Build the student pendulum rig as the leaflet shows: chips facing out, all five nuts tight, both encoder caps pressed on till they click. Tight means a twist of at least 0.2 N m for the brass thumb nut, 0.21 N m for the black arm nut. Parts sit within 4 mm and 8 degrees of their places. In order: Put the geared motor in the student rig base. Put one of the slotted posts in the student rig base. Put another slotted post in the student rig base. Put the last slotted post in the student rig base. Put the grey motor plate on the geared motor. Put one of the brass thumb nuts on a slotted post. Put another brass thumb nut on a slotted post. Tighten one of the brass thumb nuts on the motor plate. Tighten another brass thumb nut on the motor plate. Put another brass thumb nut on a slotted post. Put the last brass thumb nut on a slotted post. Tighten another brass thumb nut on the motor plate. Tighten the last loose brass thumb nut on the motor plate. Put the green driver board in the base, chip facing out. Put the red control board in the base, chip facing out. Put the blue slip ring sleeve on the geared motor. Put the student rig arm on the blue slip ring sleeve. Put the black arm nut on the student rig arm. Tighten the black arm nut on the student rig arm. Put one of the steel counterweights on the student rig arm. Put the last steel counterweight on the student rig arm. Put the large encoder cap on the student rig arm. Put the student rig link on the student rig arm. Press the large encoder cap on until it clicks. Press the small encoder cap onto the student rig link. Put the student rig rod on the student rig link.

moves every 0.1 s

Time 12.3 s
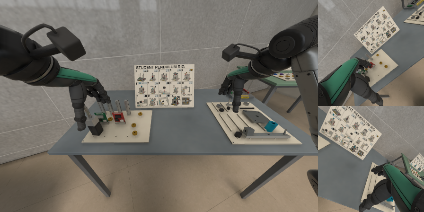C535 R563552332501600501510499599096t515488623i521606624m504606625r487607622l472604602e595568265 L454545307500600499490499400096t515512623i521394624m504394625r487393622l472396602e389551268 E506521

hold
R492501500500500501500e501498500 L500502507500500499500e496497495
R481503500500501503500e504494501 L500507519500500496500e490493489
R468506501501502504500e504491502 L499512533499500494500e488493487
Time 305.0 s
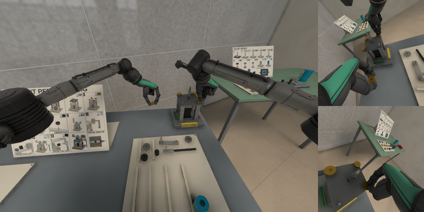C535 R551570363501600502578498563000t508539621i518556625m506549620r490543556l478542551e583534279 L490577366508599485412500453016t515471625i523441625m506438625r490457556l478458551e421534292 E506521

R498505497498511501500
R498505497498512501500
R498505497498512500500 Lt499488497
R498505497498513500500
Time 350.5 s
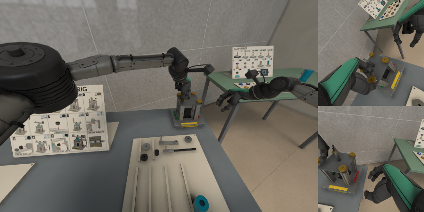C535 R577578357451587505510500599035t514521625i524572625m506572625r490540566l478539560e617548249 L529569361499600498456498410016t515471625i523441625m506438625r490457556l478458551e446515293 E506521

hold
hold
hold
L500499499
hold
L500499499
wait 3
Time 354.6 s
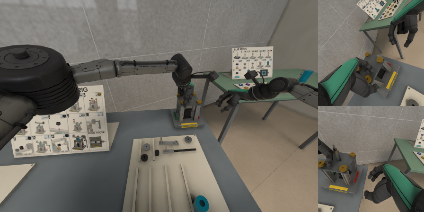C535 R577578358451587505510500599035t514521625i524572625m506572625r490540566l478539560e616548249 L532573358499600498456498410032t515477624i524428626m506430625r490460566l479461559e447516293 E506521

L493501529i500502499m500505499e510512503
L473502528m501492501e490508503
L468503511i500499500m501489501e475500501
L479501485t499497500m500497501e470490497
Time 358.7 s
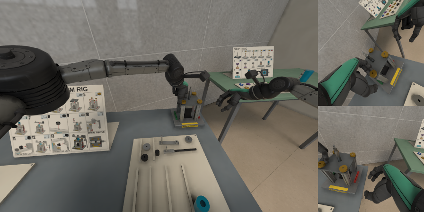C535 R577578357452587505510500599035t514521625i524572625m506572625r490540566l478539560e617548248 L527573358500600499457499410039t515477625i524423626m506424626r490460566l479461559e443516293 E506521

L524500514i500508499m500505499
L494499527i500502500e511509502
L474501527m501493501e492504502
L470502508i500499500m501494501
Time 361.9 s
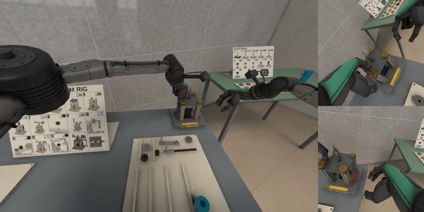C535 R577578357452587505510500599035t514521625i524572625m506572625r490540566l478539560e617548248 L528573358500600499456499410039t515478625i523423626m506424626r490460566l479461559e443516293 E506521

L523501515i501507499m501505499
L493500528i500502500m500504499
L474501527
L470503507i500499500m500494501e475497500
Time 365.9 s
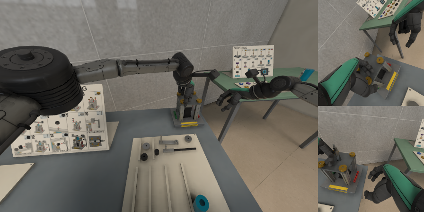C535 R577577357451587505510500599035t514521625i524572625m506572625r490540566l478539560e617548249 L532572360499600498457498410029t515477625i524429625m505437624r490460566l479461559e449518293 E506521

L474500527
L470502507i500499500m501494501
L478503486i500496500e470490497
L507499471i500499500e491488496
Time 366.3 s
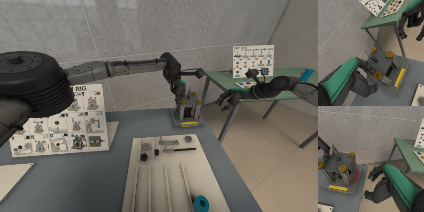C536 R577578357451587505510500599035t514521625i524572625m506572625r490540566l478539560e617548248 L523573362500600498457498410033t515478625i524429625m507429626r490460566l479461559e441517292 E506521

L531497472e517493498
L536500492e531504501
L523502515i500507499m500506498e531511502
L494501529i500501500m500505499e511511502
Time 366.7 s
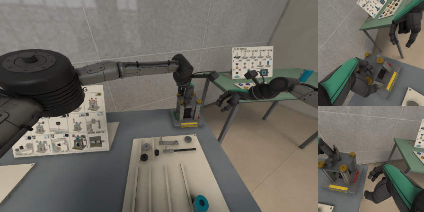C535 R577578357451587505510500599035t514521625i524572625m506572625r490540566l478539560e617548249 L532573360499600498457498410029t515477625i524429625m506436624r490460566l479461559e450518294 E506521

L474500528m500493501e491506502
L470501508m501493501
L478502486i500496500m500498500
L507499470
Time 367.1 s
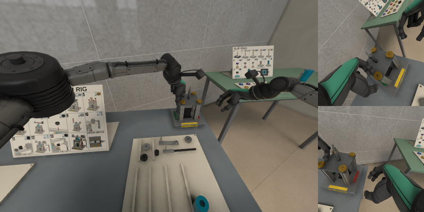C535 R577578357451587505510500599035t514521625i524572625m506572625r490540566l478539560e617548248 L523573362500600498456498410033t515478625i524429626m506429625r490460566l479461559e441518293 E506521

L531498472
L536499492
L522501515i500506499e531508501
L493501528m500504499
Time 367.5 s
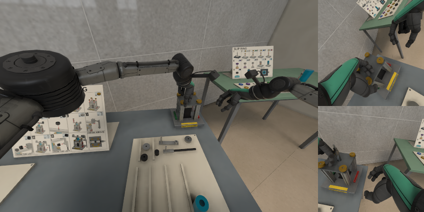C535 R577578358451587505510500599035t514521625i524572625m506572625r490540566l478539560e617548249 L532573360499600498457498410030t515477624i524429625m506436624r490460566l479461559e449519294 E506521

L474501527m501493501
L470502508i500499501m501494501
L477502487i499495501
L507499471m500499500e491490497
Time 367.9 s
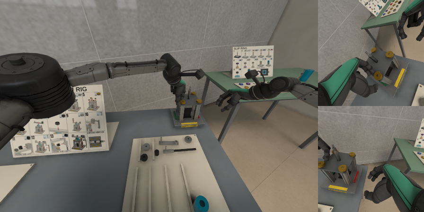C535 R577578357451587505510500599035t514521625i524572625m506572625r490540566l478539560e617548248 L523573362500600498456498410034t515478625i524429626m507429625r490460566l479461559e441518293 E506521

L531498472e516491497
L536499492i501504499
L523501514i501507499m501506499
L493500520i500502500m500505499
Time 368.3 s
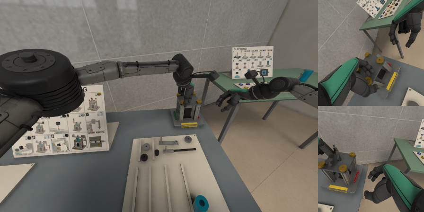C535 R577578358451587505510500599035t514521625i524572625m506572625r490540566l478539560e616548249 L532573360499600498457498410030t515477624i524429625m506436624r490460566l479461559e449518294 E506521

L475501514m501493501
L477502509m500494501
Lm500498500
hold
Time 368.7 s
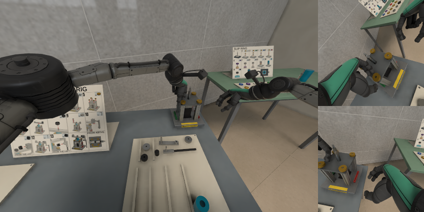C535 R577578357452587505510500599035t514521625i524572625m506572625r490540566l478539560e617548248 L525574363500600498457498410033t515477625i523429626m506429625r490460566l479461559e444519293 E506521

hold
hold
hold
L491500495
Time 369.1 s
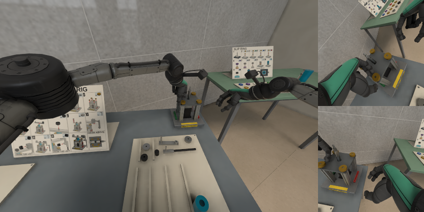C535 R577578357451587505510500599035t514521625i524572625m506572625r490540566l478539560e617548249 L525573363499600498456498410033t515477625i523429626m506429625r490460566l479461559e444519294 E506521

L488499489e482492497
L507498481e498492498
L532499478e520495499
L537500493i501506499e532503501
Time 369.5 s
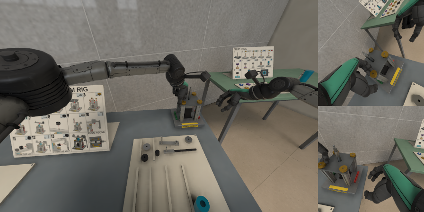C535 R577578357452587505510500599035t514521625i524572625m506572625r490540566l478539560e617548248 L527573358499600499458498409037t515477625i523422626m505427625r490460566l479461559e444517293 E506521

L526501511i501509499m501502500e531510502
L496499518i500502500m501504500e505506501
L476500513
L477501507i500499500m501496500
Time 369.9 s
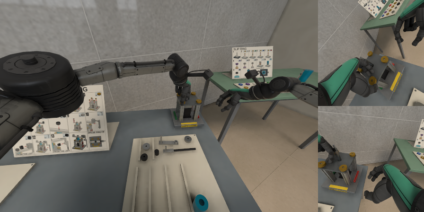C535 R577578357451587505510500599035t514521625i524572625m506572625r490540566l478539560e617548249 L528573363499600498457498410032t515477624i524430626m506430626r490460566l479461559e446519294 E506521

Li500499500
hold
hold
hold
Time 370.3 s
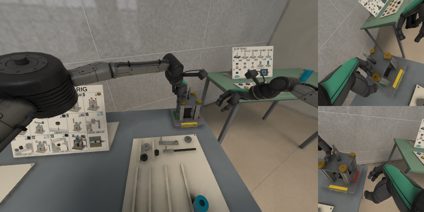C535 R577578357451587505510500599035t514521625i524572625m506572625r490540566l478539560e617548249 L525573363499600498456498410033t515477625i524429626m506429625r490460566l479461559e444519294 E506521

hold
L491499495
L488498489
L508498481
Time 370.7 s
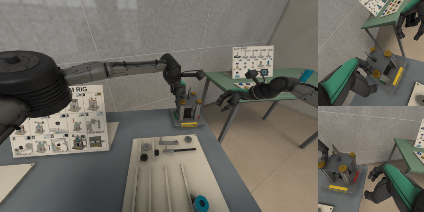C535 R577578357451587505510500599035t514521625i524572625m506572625r490540566l478539560e617548249 L523573361499600498457498410034t515477625i524427626m506429625r490460566l479461559e440518293 E506521

L532499478500501500500
L536500494i500508499e531501500
L524500512i500508499m501504500
L494500518i500502500m501504500
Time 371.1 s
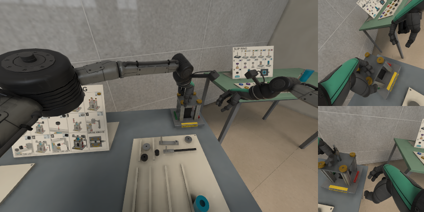C535 R577578358452587505510500599035t514521625i524572625m506572625r490540566l478539560e617548249 L533573360499600498456498410029t515477624i524430625m505436624r490460566l479461559e449518294 E506521

L476501513i500499500m501493501
L483502505m501494500
L499500496499499500500m500498500
L506498493500493500500
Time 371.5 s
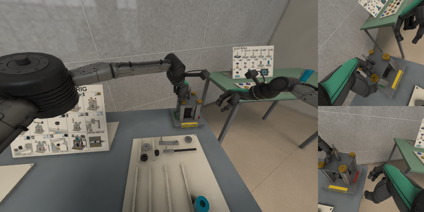C535 R577578357452587505510500599035t514521625i524572625m506572625r490540566l478539560e617548248 L527573361500600498457498410033t515477625i524429625m507428625r490460566l479461559e445519293 E506521

L503498496500487500500
L499500499500483500500m500501500e511492498
L498500501500482500500
L499500500500483501500
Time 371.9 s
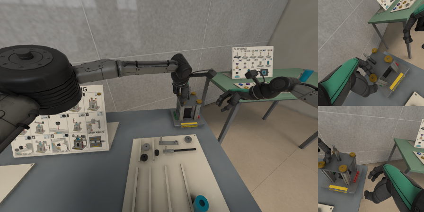C535 R577578357452587505510500599035t514521625i524572625m506572625r490540566l478539560e617548249 L528573361500600498478498403033t515477624i524429625m506429625r490460566l479461559e449516293 E506521

L499499500500483501500
L500500499500483501500
L500500499500483500500
L500500499500483500500e518497497
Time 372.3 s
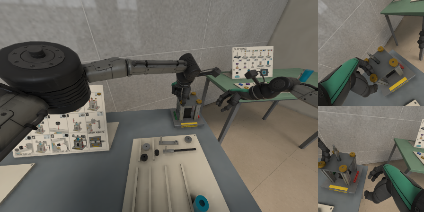C535 R577578357451587505510500599035t514521625i524572625m506572625r490540566l478539560e617548249 L527573361500600498503498400033t515477624i524429625m507429625r490460566l479461559e455516292 E506521

L500500499500483501500
L500499499500483501500
L500500499500483500500t500497500i500503500m500503500e515511500
L500500500500489500500t500495500i500505500m500505500
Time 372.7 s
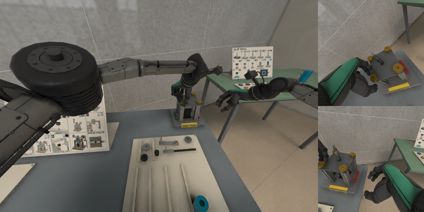C535 R577578358451587505510500599035t514521625i524572625m506572625r490540566l478539560e617548249 L528573361500600499528498404032t515477624i524430625m506430625r490460566l479461559e462517291 E506521

Lt500495500i500505500m500505500
Lt500495500i500505500m500505500e501505502
Lt500495500i500506500m500505500
Li500501500m500505500
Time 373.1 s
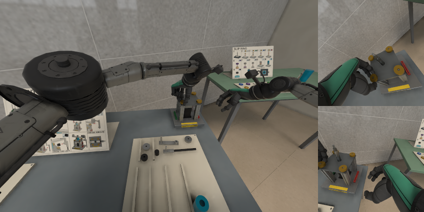C535 R577578357452587505510500599035t514521625i524572625m506572625r490540566l478539560e617548249 L527573361500600498531498405021t515471625i524434626m506436626r490460566l479461559e463519291 E506521

Lt500501500m500506500
Lt501485495i498510497m499506497r500500499l500500499
Lt502473490i498516495m499511494r500500497l500500497
L500500499500501500500t503471488i498517494m499511493
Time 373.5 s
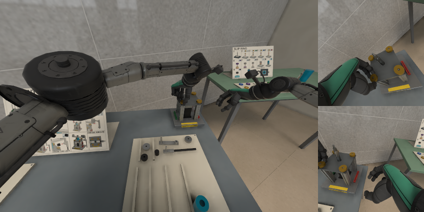C535 R577578357451587505510500599035t514521625i524572625m506572625r490540566l478539560e617548249 L527573361500600498531498405016t514469624i524435626m506440625r490460565l479461558e463519291 E506521

L501499500500505500500i497517494m500510495r500500497l501500497
L502499500500510500500t506473489i496519494m500510496r500500497l501499498
L502499500500513499500t507470486i496521492m500511495l501499498
L503499500500514499500t508466484i496523491m500512494r500500497l500500498
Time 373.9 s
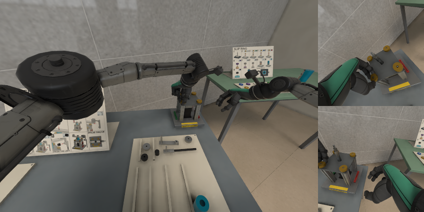C535 R577578357452587505510500599035t514521625i524572625m506572625r490540566l478539560e617548249 L527573361500600498520498402012t513466623i524435626m506443624r490460561l479460555e459519292 E506521

L504499500500515500500t508465482i496524490l500500498
L505498500500516500500r500499497l500500498
L505498500500516499500i497525490l500499498
L506498500500515499500
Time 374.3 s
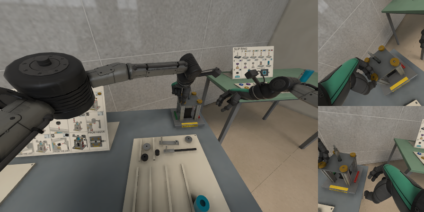C535 R577578357452587505510500599035t514521625i524572625m506572625r490540566l478539560e617548249 L527573361499600498499498400012t516467623i524435626m506444623r490459558l479460552e453519293 E506521

L506498500500510499500t504464482m499509495r499499499
hold
hold
L506498499501502499500m500507496r500499499l500499499
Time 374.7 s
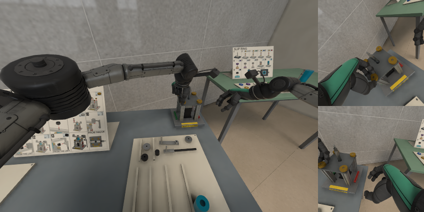C535 R577578357452587505510500599035t514521625i524572625m506572625r490540566l478539560e617548249 L527573361499600498491498400011t516467624i526436626m505446623r490459557l479459552e452520294 E506521

hold
hold
L506498499500508500500
L505498500500515499500
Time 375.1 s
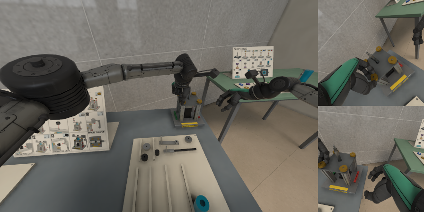C535 R577578357452587505510500599035t514521625i524572625m506572625r490540566l478539560e617548249 L527573361499600498487498401011t516467624i526435626m505446623r490458556l478458551e450520294 E506521

L505498499500516499500
L505498499500514499500
L505498499500512499500i494526489m501506497r500499500
L505498499500511499500
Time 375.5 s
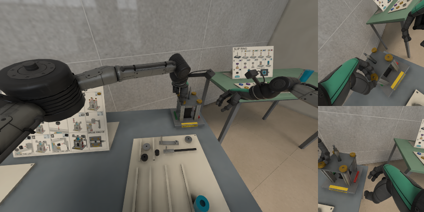C535 R577578357452587505510500599035t514521625i524572625m506572625r490540566l478539560e617548249 L527573361499600498469498405011t517467624i527435626m505446623r490458556l478458551e446522294 E506521

L506498498500508499500
Lt502463481m500504497
hold
hold
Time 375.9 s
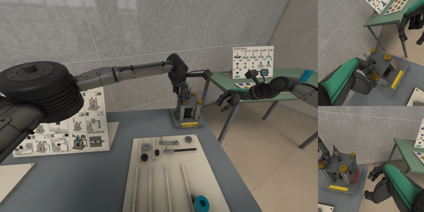C535 R577578357452587505510500599035t514521625i524572625m506572625r490540566l478539560e617548249 L527573361499600498464498407011t518467624i530436626m506446623r490457556l478458551e445523294 E506521

L506498498500509500500i490526488m500504498
L506498498500516499500e495502500
L505498498501519499500
L505498499501518499500i486525489
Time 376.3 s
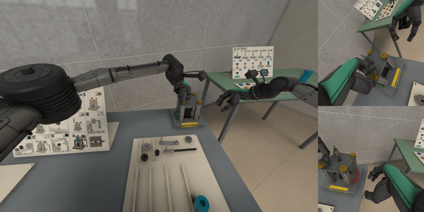C535 R577578357452587505510500599035t514521625i524572625m506572625r490540566l478539560e617548249 L527574361499600498446498416008t519465623i533438625m505446623r490457556l478458551e443523295 E506521

L506498499500513499500
Li487527487
hold
Lt499466482i491528487
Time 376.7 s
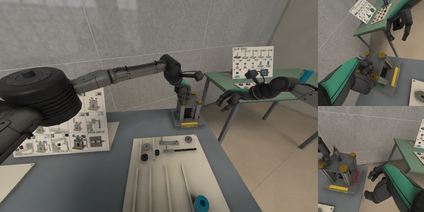C535 R577578357452587505510500599035t514521625i524572625m506572625r490540566l478539560e617548249 L527574361499600498440498420009t520465623i528434626m505447622r490457556l478458551e443525295 E506521

Lt498473488i493523491m500502499
Lt499490497i498508498m500501500
Lt499500500i502501500m500499500
Lt500501500i501500500m500498500
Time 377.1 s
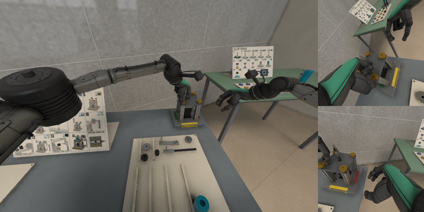C535 R577578357452587505510500599035t514521625i524572625m506572625r490540566l478539560e617548249 L527573362499600498440498420012t520468624i527433626m504449622r490457556l478458551e443525295 E506521

Lt500500499i501499499m500496500
Lt500500499i501498499m500495501
Lt499504499i500495499m500488502r500501501l500501501
Lt496510500i498493500m500478504r500502504
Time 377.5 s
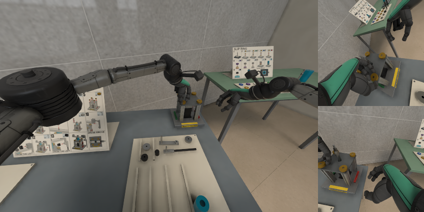C535 R577578357452587505510500599035t514521625i524572625m506572625r490540566l478539560e617548249 L527573362500600498440498420019t520471623i528429625m504445621r490458557l478459551e443525295 E506521

Lt495510500i497496500m502474504l501502505
Lt496506501i497499500m503482503r500501507l500501503
L499500500500499500500t498500501i498502500m502499501l501501506
L499499500500494500500i498502500m501505501r500500504
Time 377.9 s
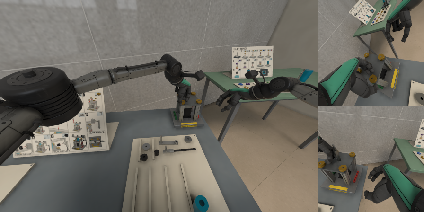C535 R577578357451587505510500599035t514521625i524572625m506572625r490540566l478539560e617548249 L528573361500600498441498419037t515479624i525428625m506425626r490459564l479461557e443525295 E506521

L500499499500489500500i499502500m500506500r500500502l501501504
L501499499500486500500
L500499499500485500500r500500501l500500501
L499500500500485501500
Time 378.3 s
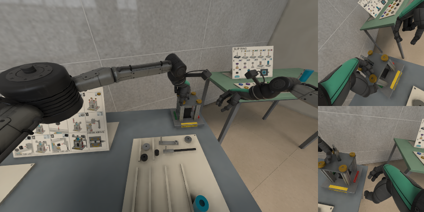C535 R577578357451587505510500599035t514521625i524572625m506572625r490540566l478539560e617548249 L528573361500600498459498409033t515478624i524429625m506429626r490460566l479461560e444523295 E506521

L499500500500485501500
L500499500500484500500e510492498
L500499500500484500500
L500499499500485501500
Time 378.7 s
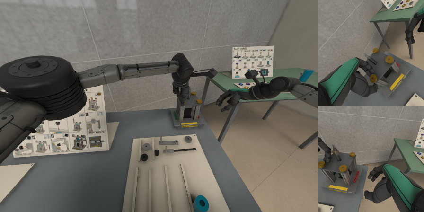C535 R577578357451587505510500599035t514521625i524572625m506572625r490540566l478539560e617548249 L528573361500600498481498402033t515478624i524429625m506429626r490459566l479461560e448520294 E506521

L500500499500485501500
L500500499500484500500
L500500500500484500500
L500500499500485501500
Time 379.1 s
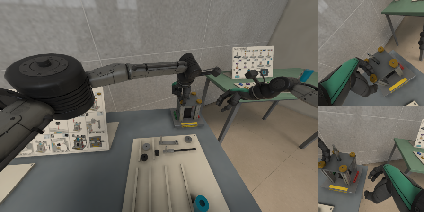C535 R577578357452587505510500599035t514521625i524572625m506572625r490540566l478539560e617548249 L528573361500600498504498400033t515478624i524429625m506429626r490459566l479461560e453520293 E506521

L500500499500486501500
L500500499500486500500
L500500500500486500500
L500500500500486501500
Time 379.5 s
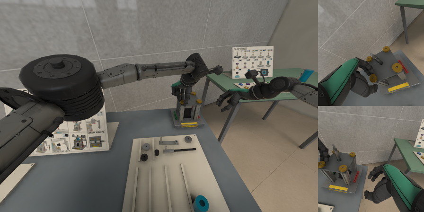C535 R577578357452587505510500599035t514521625i524572625m506572625r490540566l478539560e617548249 L528573361500600498524498403033t515478624i524429625m506429626r490459566l479461560e459520292 E506521

L500499499500487501500
L500499499e506506499
L500499500500500500500e499508502
L499500500500503500500
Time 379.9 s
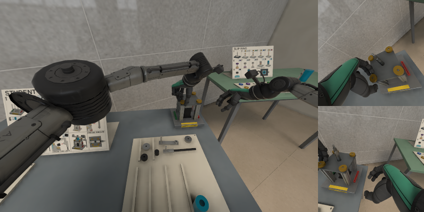C535 R577578357451587505510500599035t514521625i524572625m506572625r490540566l478539560e617548249 L528573361500600498531498405033t515478624i524429625m506429626r490459566l479461560e463522292 E506521

hold
hold
hold
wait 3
L501499499
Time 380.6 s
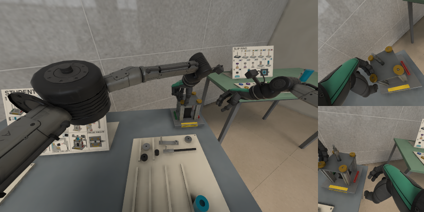C535 R577578357451587505510500599035t514521625i524572625m506572625r490540566l478539560e617548249 L528573361500600498531499405033t515477624i524429625m506429626r490459566l479461560e462522292 E506521

hold
hold
hold
L500499501500499500500t500495500i500505500m500506500
hold
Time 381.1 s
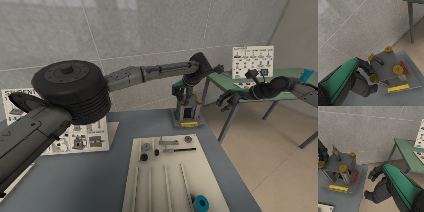C535 R577578357451587505510500599035t514521625i524572625m506572625r490540566l478539560e617548249 L528573361500600498531499405031t515476625i524430625m506430626r490459566l479461560e463522292 E506521

L500499500501500499500t500495500i500505500m500506500e497506502
L499499500t500495500i500505500m500506500e496507503
Lt499496500i500505500m500501500
Lt499496500i499500500
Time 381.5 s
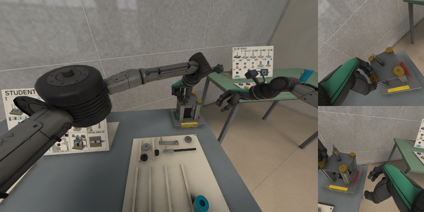C535 R577578357452587505510500599035t514521625i524572625m506572625r490540566l478539560e617548249 L528573361501600499531499405020t515471625i524435626m506437626r490459566l479461560e462524293 E506521

Lt501486496i498507498m500507497r500500499l500500499
Lt503473489i498514495m499515493r500500497l500500497
L500500500500501500500t504467485i497519493m499518492l501500497
L500499500500506500500t504468485i497519493r500500497
